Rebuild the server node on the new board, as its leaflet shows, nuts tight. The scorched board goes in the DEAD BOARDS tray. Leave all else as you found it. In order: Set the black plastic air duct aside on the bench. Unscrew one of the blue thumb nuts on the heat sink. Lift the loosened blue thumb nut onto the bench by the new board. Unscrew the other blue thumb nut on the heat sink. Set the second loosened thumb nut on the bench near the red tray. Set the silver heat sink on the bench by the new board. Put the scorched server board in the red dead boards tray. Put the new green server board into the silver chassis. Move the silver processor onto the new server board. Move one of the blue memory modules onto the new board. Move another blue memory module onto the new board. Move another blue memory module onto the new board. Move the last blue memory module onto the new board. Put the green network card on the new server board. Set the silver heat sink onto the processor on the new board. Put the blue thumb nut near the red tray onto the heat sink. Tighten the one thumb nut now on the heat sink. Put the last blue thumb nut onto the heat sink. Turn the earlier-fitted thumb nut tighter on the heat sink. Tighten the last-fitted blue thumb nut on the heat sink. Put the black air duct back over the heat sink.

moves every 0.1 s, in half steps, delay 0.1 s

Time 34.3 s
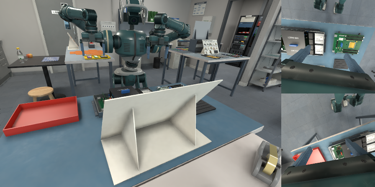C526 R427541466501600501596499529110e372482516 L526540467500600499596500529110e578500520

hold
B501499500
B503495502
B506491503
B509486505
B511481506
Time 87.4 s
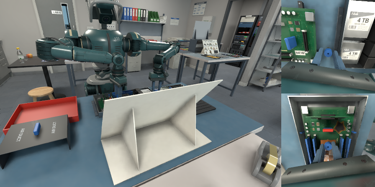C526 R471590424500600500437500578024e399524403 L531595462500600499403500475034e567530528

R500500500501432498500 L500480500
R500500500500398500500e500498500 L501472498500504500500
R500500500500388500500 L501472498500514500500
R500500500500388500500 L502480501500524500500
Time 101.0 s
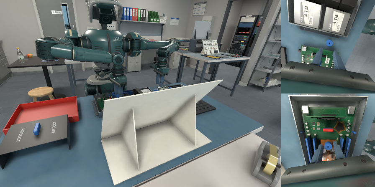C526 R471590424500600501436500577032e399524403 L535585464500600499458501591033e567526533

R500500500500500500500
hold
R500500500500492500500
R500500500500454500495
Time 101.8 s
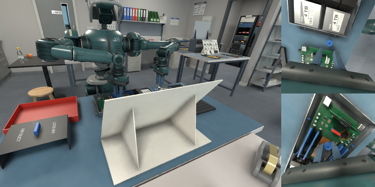C526 R471589425500600501405500533023e399525403 L535585464500600499458501591033e567526533

R500500500501388498500
R500500500501388498500
R500500500501386498500
R500500500501388498500
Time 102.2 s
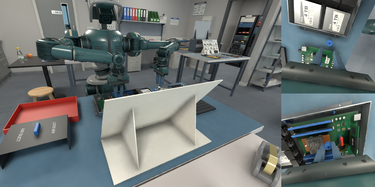C526 R471589425499600501418500443023e399525403 L535585464500600499458501591033e567526533

R500500500501386498500
R500500500501388498500
R498500499501386498500e494496499
R498500499501388498500
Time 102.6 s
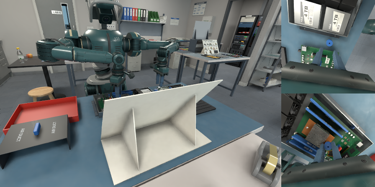C526 R471589425500600500487500401023e399525403 L535585464500600499458501591033e567526533

R498500499501388498500
R498500499500388500500
R498500499500386500500
R498500499500386500500
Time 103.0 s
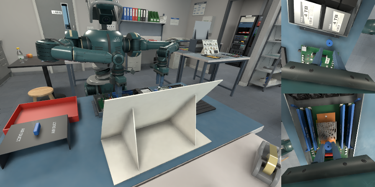C526 R471589425500600501565500424023e399525403 L535585464500600499458501591033e567526533

R499500497500388500500
R499500497500390500500e500494500
R499500497500388500500
R499500497500388500500
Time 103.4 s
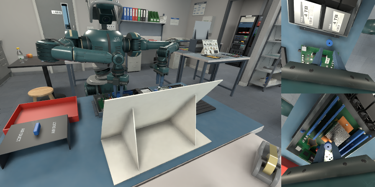C526 R471589425500600501600500498023e399526403 L535584464500600498458501591033e567526533

R499500497501386498500
R501500498501388498500
R501500498501388498500
R501500498501388498500
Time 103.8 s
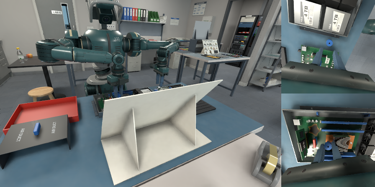C526 R471589425500600501576500566023e399526403 L535585464500600499458501591033e567526533

R501500498501394498500
R501500498501434498500
hold
hold
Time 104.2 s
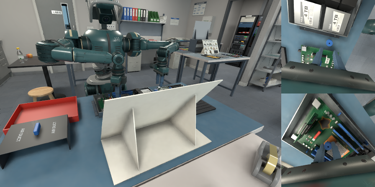C526 R471589425500600501515499599023e399527402 L535585464500600499458501591033e567526533

R501500498500500500500
hold
R501500498500500500510
hold
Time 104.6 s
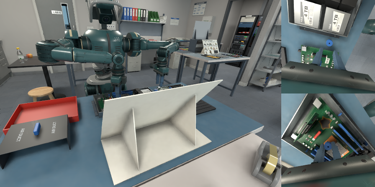C526 R471589425500600501514499599023e399527402 L535585464500600499458501591033e567526533

hold
hold
R499500502500510500500
R499500502500548500500
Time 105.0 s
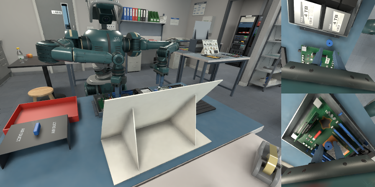C526 R471589424500600501515499599033e399527402 L535585464500600499458501591033e567526533

R500500500500588500500e500494500
R500500500500608500500
R500500500500612500500
R500502500500614500500
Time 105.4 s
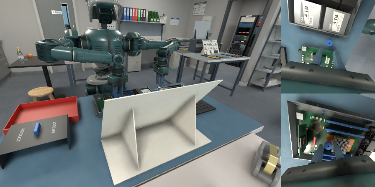C526 R471589424500600501571500570033e399526402 L535585464500600499458501591033e567526533

R500500500500612500500
R500500500500612500500e502492501
R500500500502612501500
R502500501500612500500
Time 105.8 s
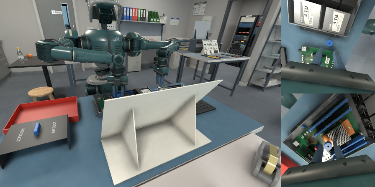C526 R471589424500600501600500494033e399526402 L535585464500600499458501591033e567526533

R500500500500612500500
R500500500500614500500
R500500500500614500500
R500500500499612502500
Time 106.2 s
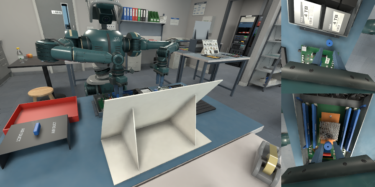C526 R471589424500600501562500422033e399526402 L535585464500600499458501591033e567526533

R500500500502612501500
R500500500500610500500e502490501
R500500500500612500500
R500498500500612500500
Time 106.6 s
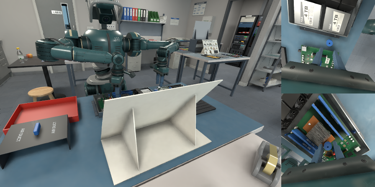C526 R471589424500600501484501401033e399525403 L535585464500600499458501591033e567526533

R500500500500614500500
R500500500499612502500
R499500502501612503500
R500500500502612501500
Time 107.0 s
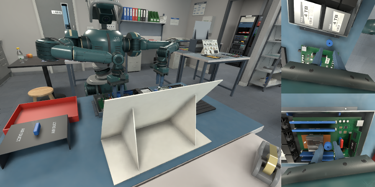C526 R471589424500600500416500446033e399525403 L535585464500600499458501591033e567526533

R500500500500612500500
R500500500500612500500
R500500500500612500500e502490501
R500500500499612502500
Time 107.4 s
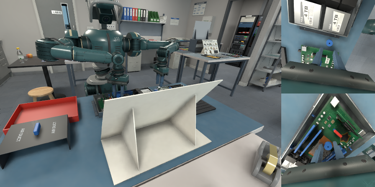C526 R471589424500600501404500526033e399525403 L535585464500600499458501591033e567526533

R500500500499604502500
R500500500500564500500
R500500500500524500500
R500500500
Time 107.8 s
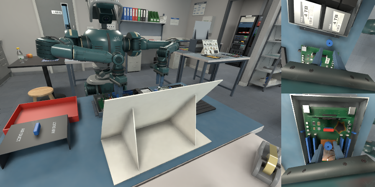C526 R471589424500600500436500577033e399523403 L535585464500600499458501591033e567526533

hold
R500500500500500500486
hold
hold
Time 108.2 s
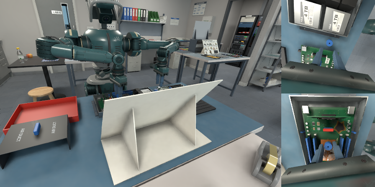C526 R471589425500600500436500577026e399523403 L535585464500600499458501591033e567526533

hold
R500500500500492500500
R500500500501454498494
R500500500501412498500
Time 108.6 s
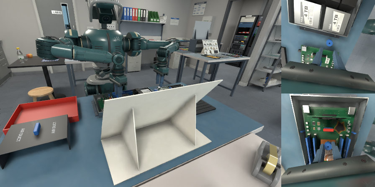C526 R471589425500600500431500573023e399523403 L535585464500600499458501591033e567526533

R500500500500392500500
R500500500500388500500
R500500500500388500500
R500500500500388500500
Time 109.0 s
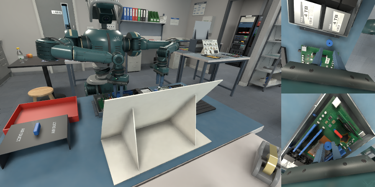C526 R471589425500600501400500502023e399524403 L535585464500600499458501591033e567526533

R500500500501388498500
R500500500501386498500
R500500500501388498500e500498500
R500500500501388498500 Le499502497
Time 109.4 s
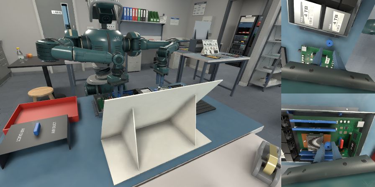C526 R471589425500600501432500427023e399525403 L535585464500600499458501591033e567526533

R500500500501388498500
R500500500501388498500
R500500500501386498500
R500500500501388498500e500498500
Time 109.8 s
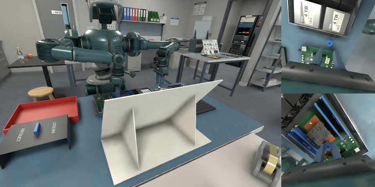C526 R471589425500600501508501400023e399526403 L535585464500600499458501591033e567526533

R500500500501388498500
R500500500501388498500
R500500500500388500500
R500500500500388500500
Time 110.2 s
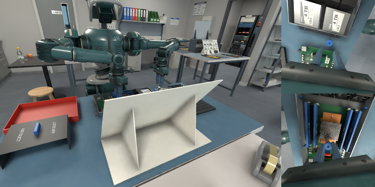C526 R471589425500600501580501439023e399525403 L535585464500600499458501591033e567525533

R500500500501386498500
R500500500501386498500
R500500500501388498500
R500500500501388498500
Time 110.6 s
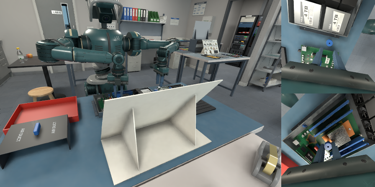C526 R471589425500600501598500519023e399526402 L535585464500600499458501591033e567525533

R500500500501388498500
R500500500501386498500
R500500500501386498500
R500500500501396498500
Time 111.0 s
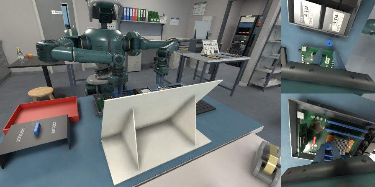C526 R471589425500600500551500586023e399527403 L535585464500600499458501591033e567525533

R500500500501436498500
R500500500500476500500
hold
hold
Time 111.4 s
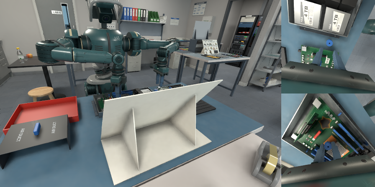C526 R471589425500600500514500599023e399527402 L535585464500600499458501591033e567525533

R500500500502500501511
hold
hold
R500500500500500500500
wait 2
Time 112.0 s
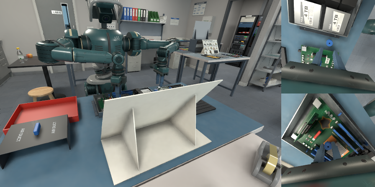C526 R471589425500600500514500599023e399527402 L535585464500600499458501591033e567525533

hold
hold
R500500500500506500500
R500500500500542500500e500492500 Le499500502
